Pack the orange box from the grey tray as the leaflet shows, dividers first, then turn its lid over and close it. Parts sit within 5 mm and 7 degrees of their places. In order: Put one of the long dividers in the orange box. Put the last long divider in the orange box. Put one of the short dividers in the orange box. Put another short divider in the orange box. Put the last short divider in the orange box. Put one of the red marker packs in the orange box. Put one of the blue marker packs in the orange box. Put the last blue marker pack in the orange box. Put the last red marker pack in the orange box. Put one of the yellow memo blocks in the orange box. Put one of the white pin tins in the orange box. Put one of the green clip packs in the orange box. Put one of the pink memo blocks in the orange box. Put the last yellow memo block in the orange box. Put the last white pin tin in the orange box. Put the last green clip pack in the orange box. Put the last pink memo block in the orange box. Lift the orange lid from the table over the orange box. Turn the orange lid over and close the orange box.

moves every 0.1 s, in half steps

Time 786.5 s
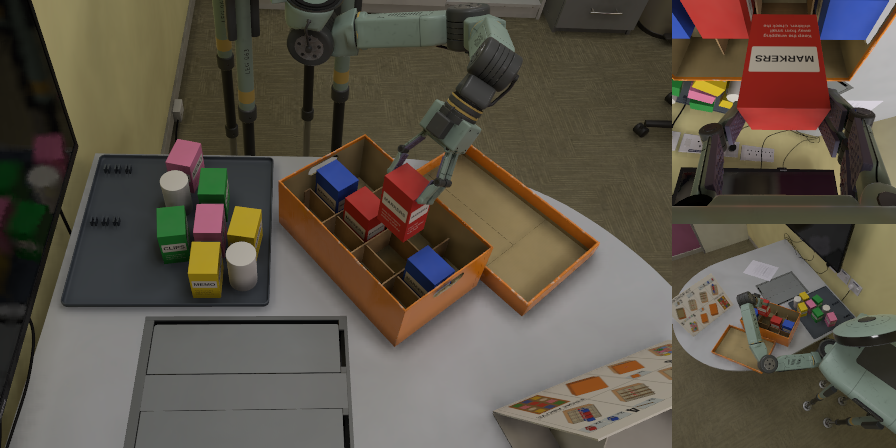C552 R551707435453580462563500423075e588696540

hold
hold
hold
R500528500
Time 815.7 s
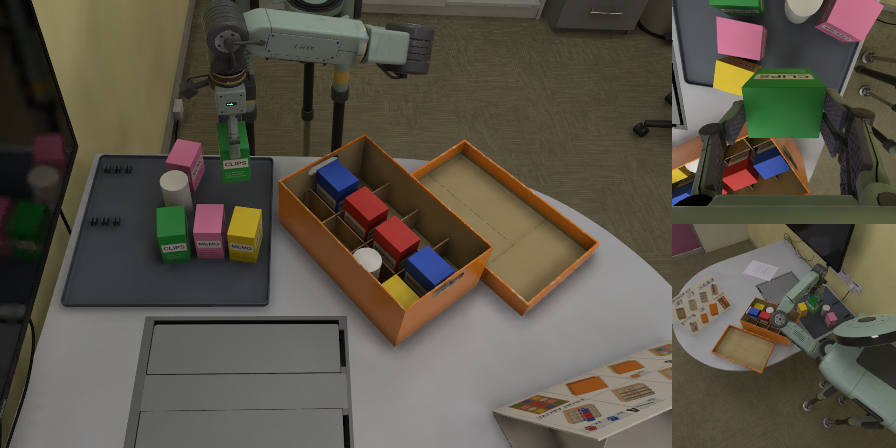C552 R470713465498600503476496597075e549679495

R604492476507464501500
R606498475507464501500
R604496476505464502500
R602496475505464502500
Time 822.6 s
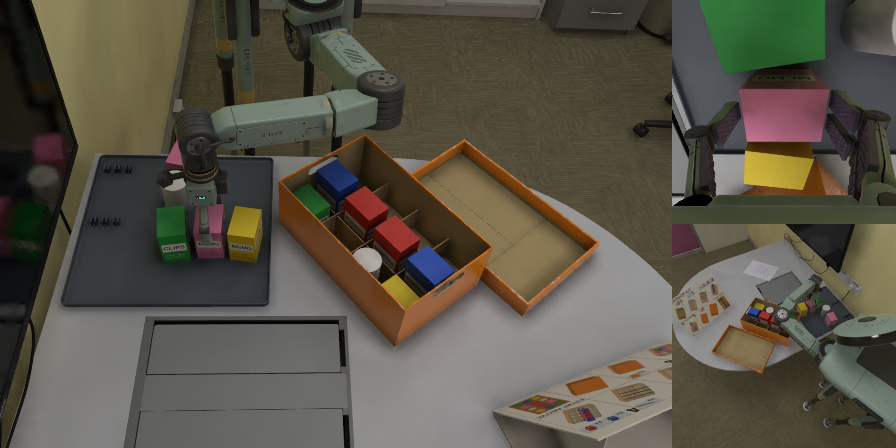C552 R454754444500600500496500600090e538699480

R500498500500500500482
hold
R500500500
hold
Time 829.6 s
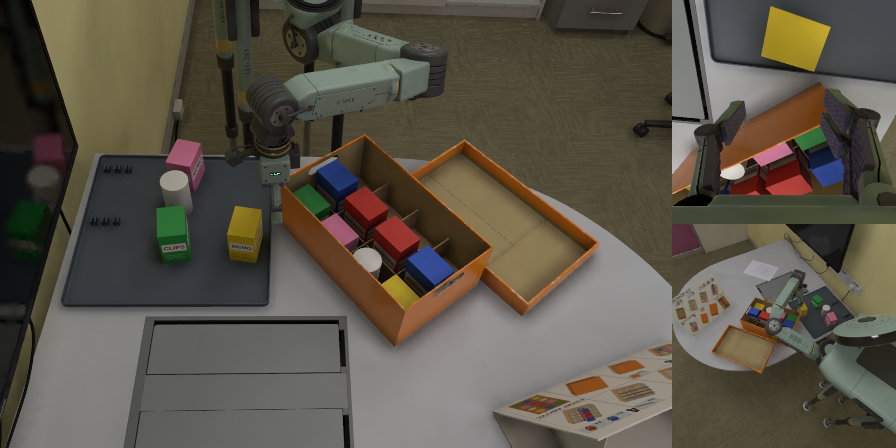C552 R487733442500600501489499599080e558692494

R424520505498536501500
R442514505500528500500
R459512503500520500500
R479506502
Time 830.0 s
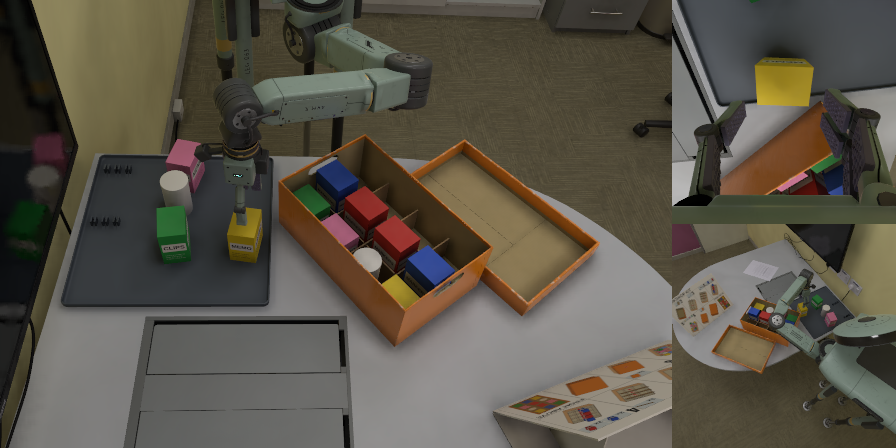C552 R474736443501600500510500599080e550693488

hold
hold
hold
R500526500501502502510
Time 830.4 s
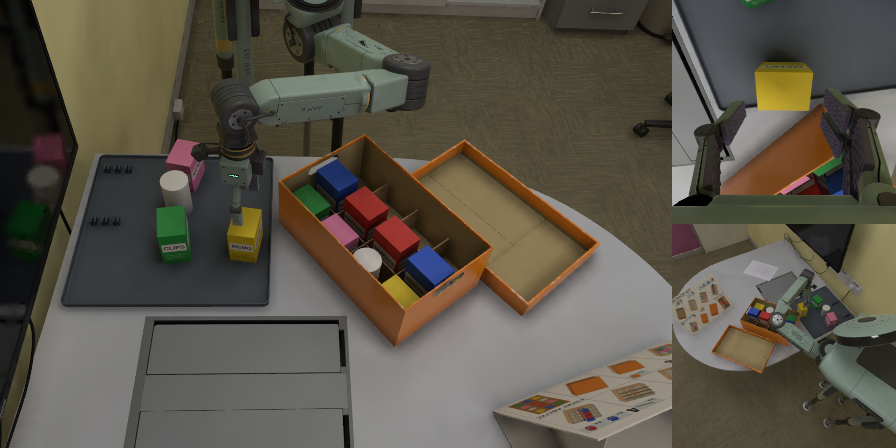C552 R473736443500600500511500599080e549693488

R500550500
R501564497500500500500
R502564499
R500554500
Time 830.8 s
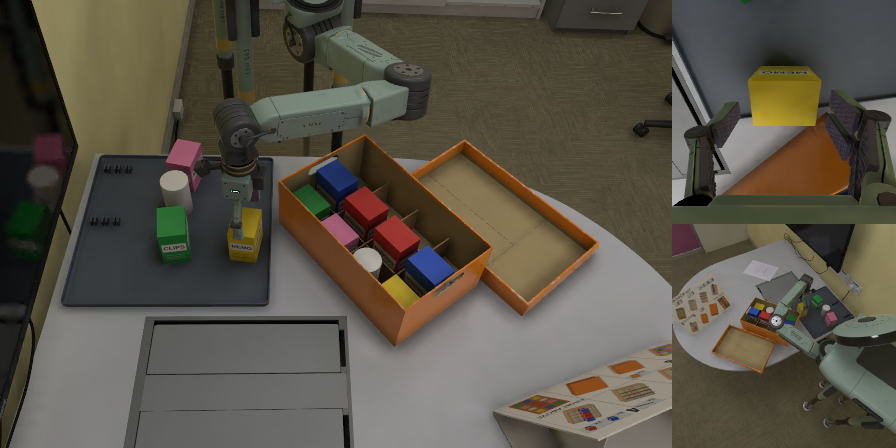C552 R473748443500600500512500599090e551699487

R500542500
R500524500
hold
hold
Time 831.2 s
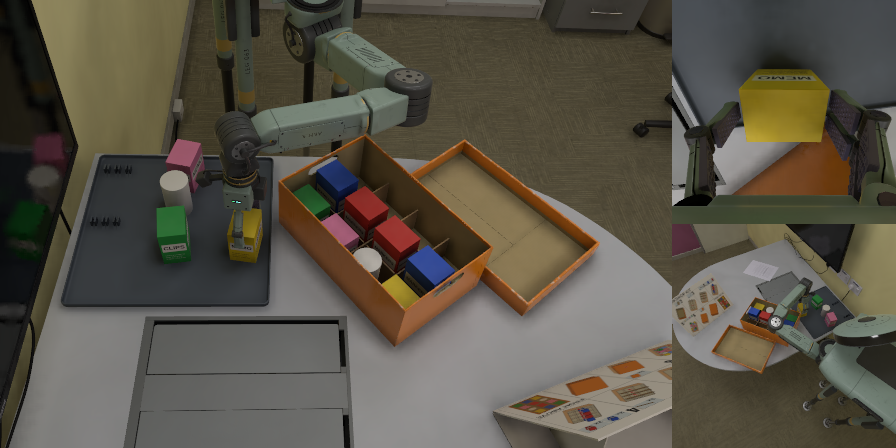C552 R473754443500600500512500599090e552702487

hold
R500500500500500500482
hold
hold
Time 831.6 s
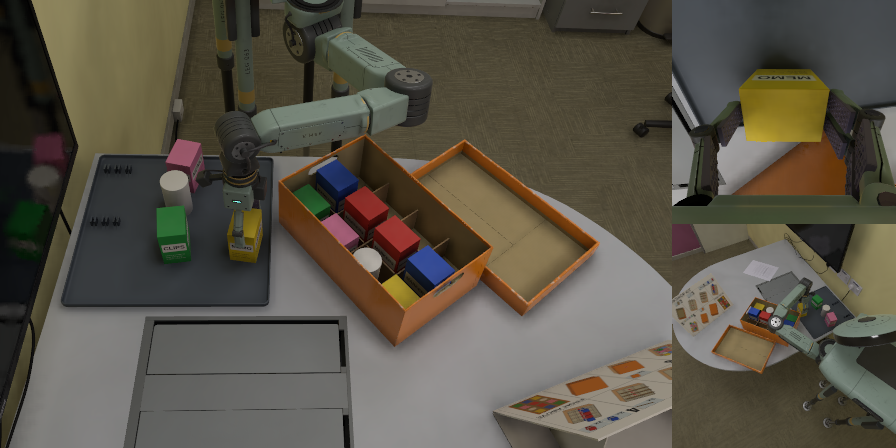C552 R473754443500600500512500599081e552702487

hold
hold
hold
R500498500500500500495
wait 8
R500468500e498492501
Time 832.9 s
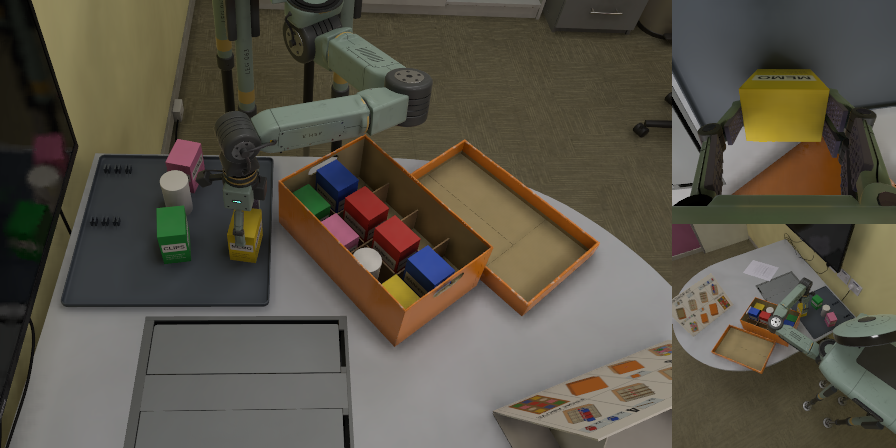C552 R473754443500600500512500599076e552702487

R500438500
R500414500
R500406500
R500404500
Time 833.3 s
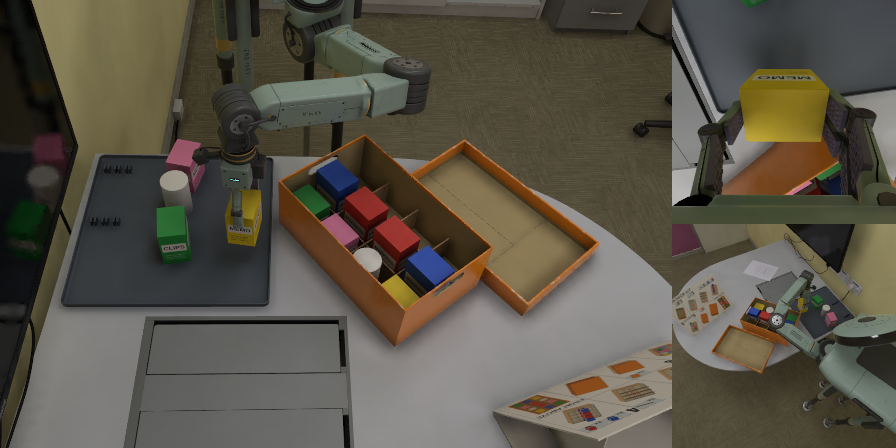C552 R473736443500600500512500599076e550695487

R501404502
R505406504500498500500
R513406509500494500500
R536416522503486501500
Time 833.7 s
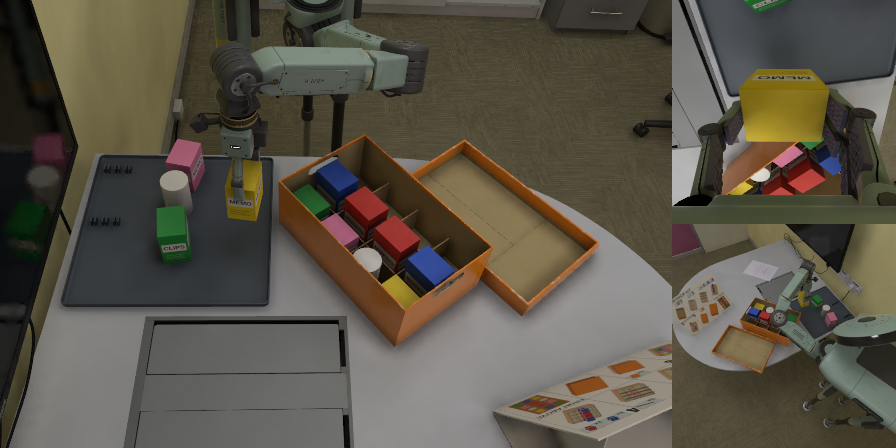C552 R475717445500600500508500600076e547686490

R561434536504478500500
R583464548505472502500
R593488556505468502500
R597504558507466501500
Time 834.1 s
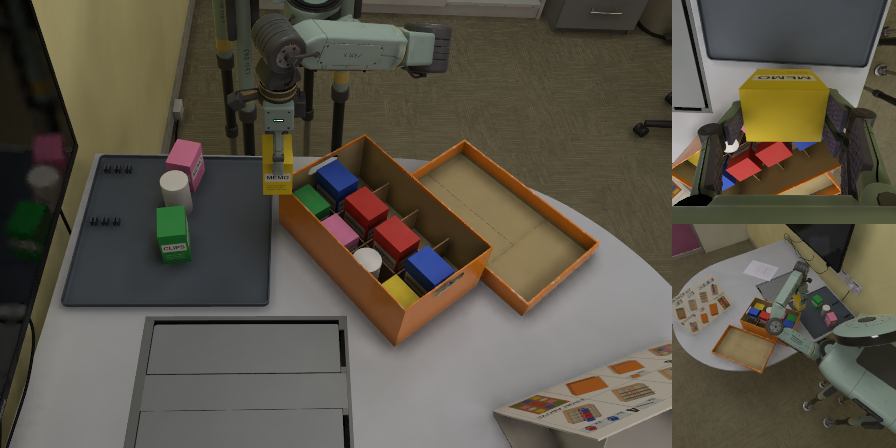C552 R492710455498600503488497599076e559682501

R600508559507464501500
R600508559507464501500
R600510559508464503500
R600510559508464503500e562506601
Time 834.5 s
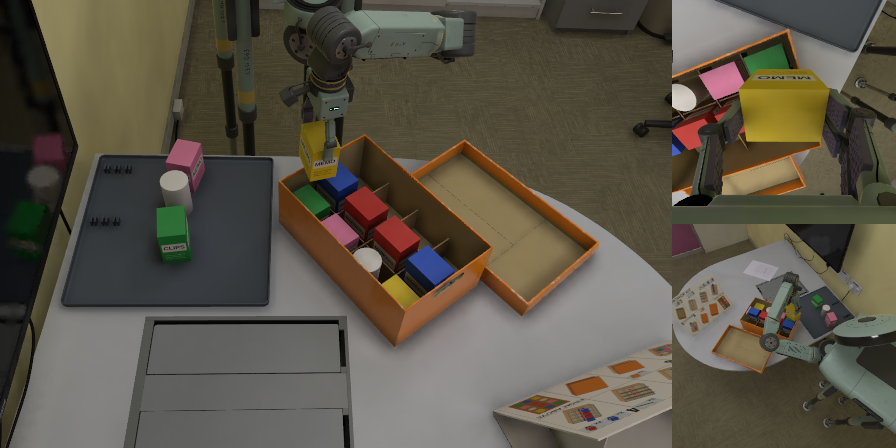C552 R510712465496600506466493594076e575685518

R601510561507464501500e554492614
R598508560507466501500e543496611
R593508556507466501500
R574506543507472501500
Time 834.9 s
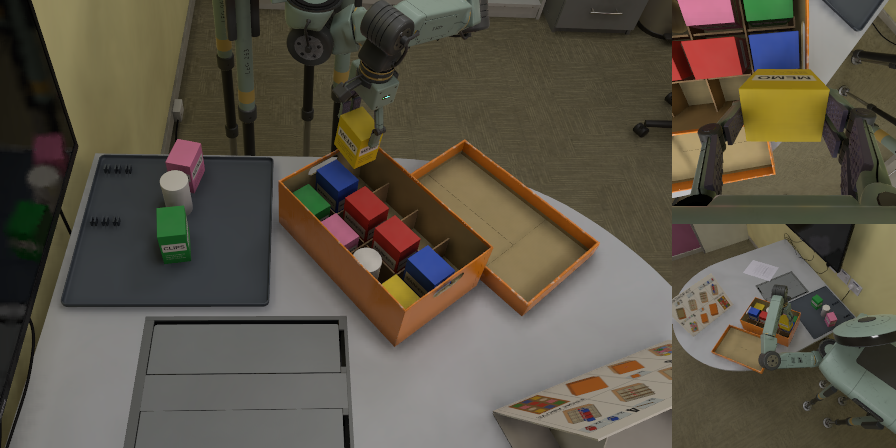C552 R530714478492599509444488582076e584685540

R551504530504482500500
R526502516503490501500
R509500504
hold
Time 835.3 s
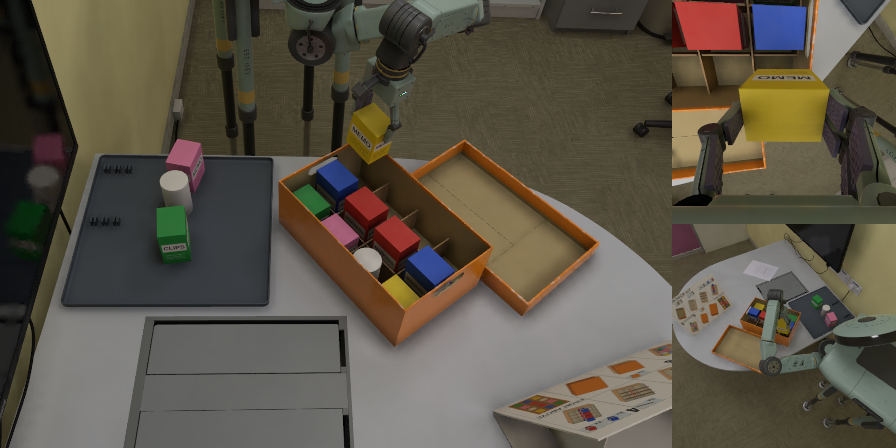C552 R537715482491599511437486576076e587687547

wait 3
R500500500
hold
R500500500
hold
hold
R499528498e502502508
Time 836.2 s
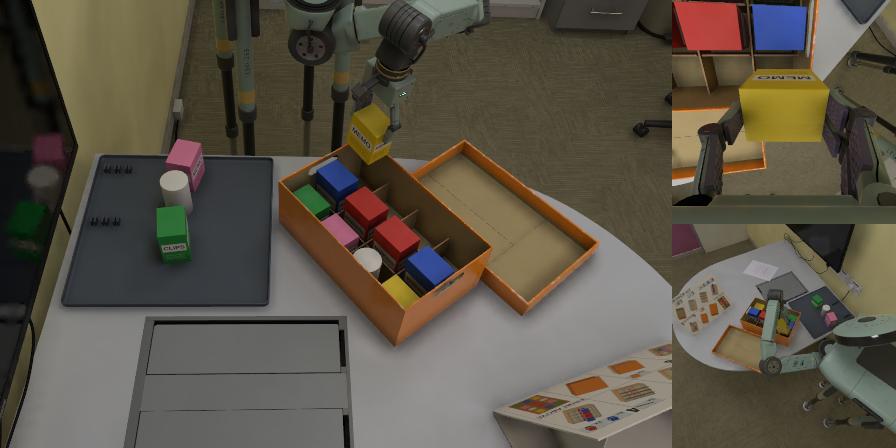C552 R537715482491599511437486576076e587687547

R499558498e502496521
R500580500e506508521
R501586502
R501592502
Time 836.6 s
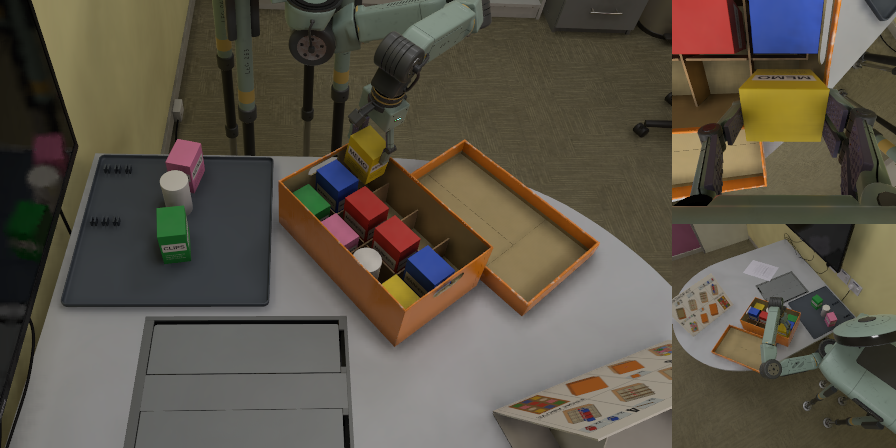C552 R537733482491599511437486576076e588690550

R502588499500500500500
R500586500
R500578500
R500558500
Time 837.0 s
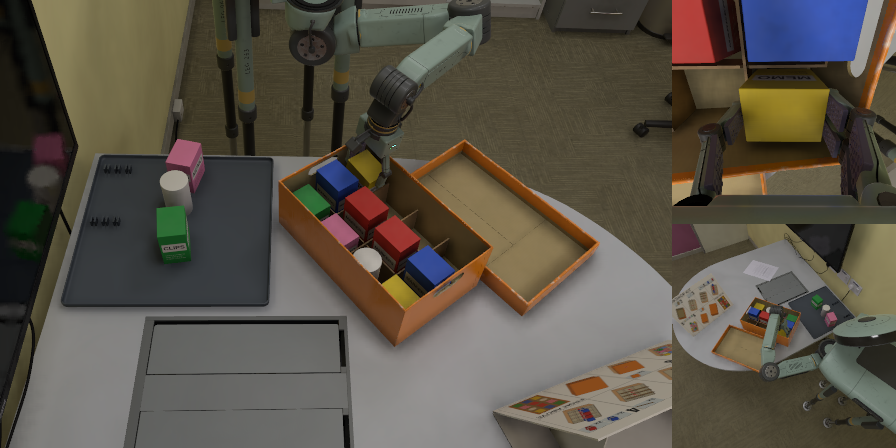C552 R537750481491599511437486576076e591698551

R500534500
R498514501
hold
hold
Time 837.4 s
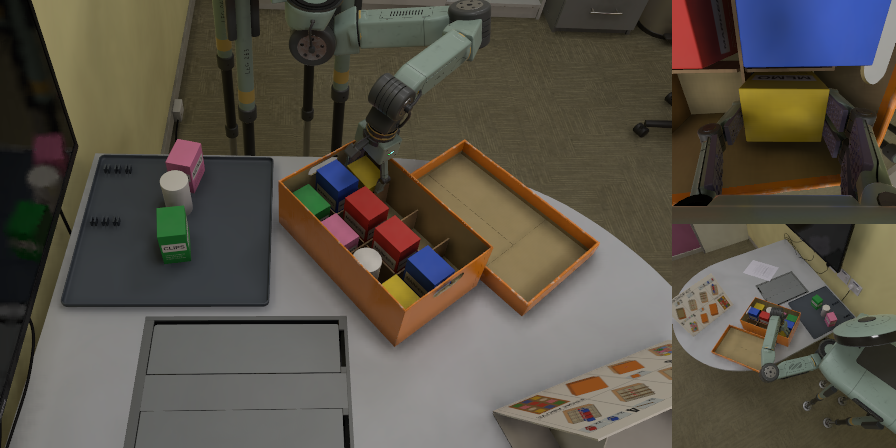C552 R537753482491599510437486576076e591701551

R500500500500500500510
R500500500500500500504
hold
hold
R500498500503500501500
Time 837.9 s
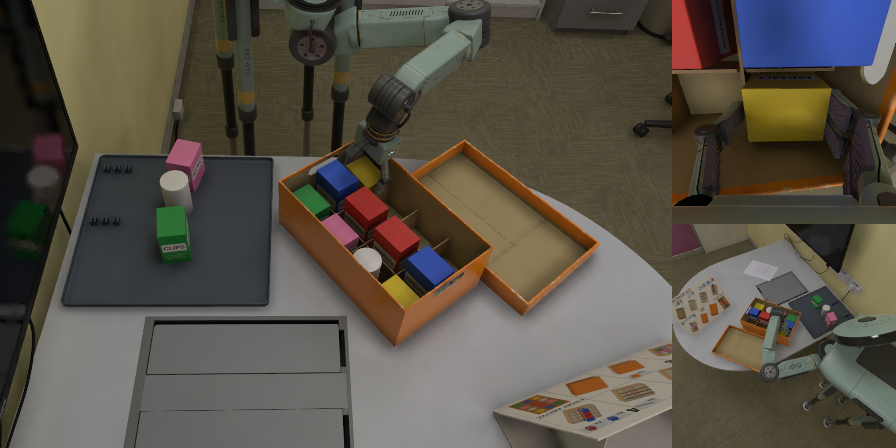C552 R537753482491599510437486576080e591701551

R501492502512500510500
R499484503523500520500
R498480501531500525500e496502471
R498480501530500523500e491480473
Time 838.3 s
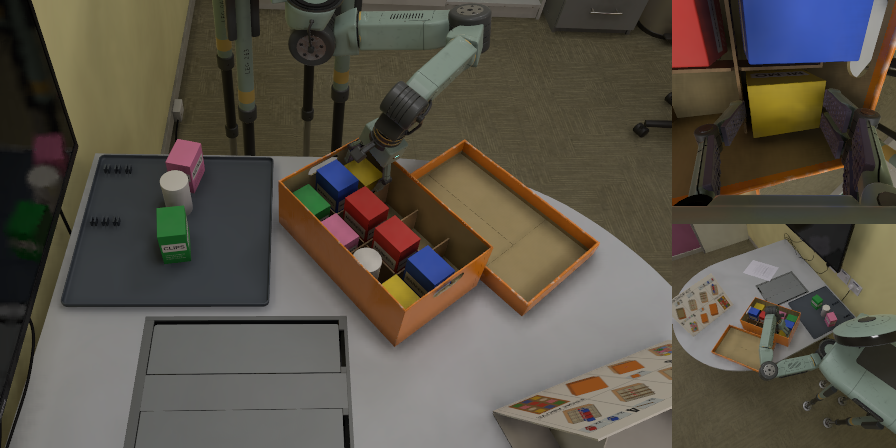C552 R537750482480595524440469573080e591702547

R498482501519500515500e492472488
R498478501
R500462500
R498444501
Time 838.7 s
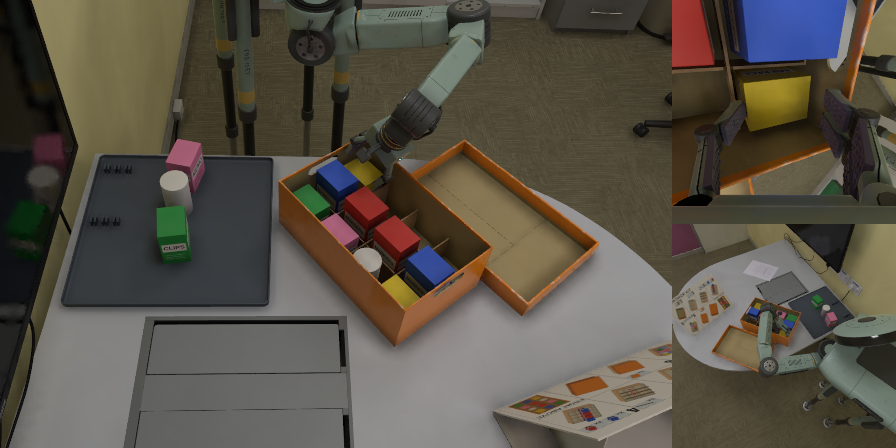C552 R537745482474591532442459570080e589697545

R490430498497502499500
R479426497497504499500
R456432493495508498500
R433446491494512496500
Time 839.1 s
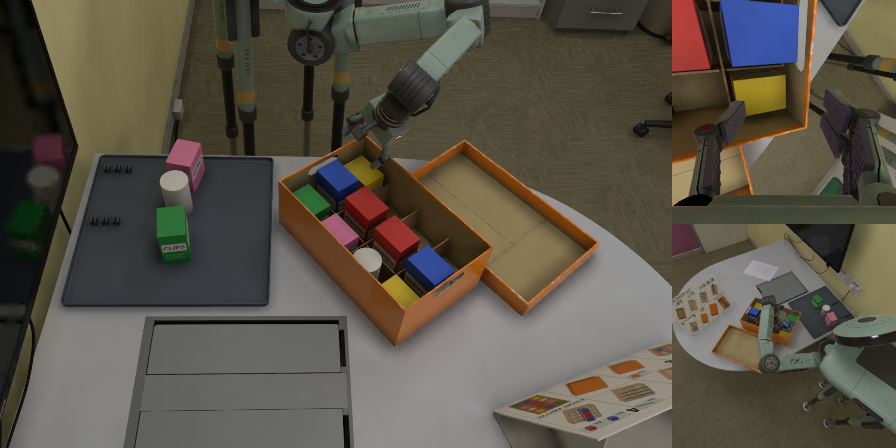C552 R532730481476592530444461573080e587689543

R411472489491516496500e479484446
R402492487489518496500
R396504485489518496500
R393508485489518496500
